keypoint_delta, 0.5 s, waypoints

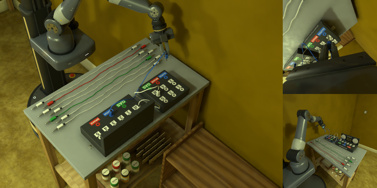R 148 1166 1285, 26 90 -35, 94 -16 29, 13. Base. Camera 2144, 2 75 66, 100 -2 0

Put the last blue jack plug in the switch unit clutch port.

R498560489521470457494480456 B500500500
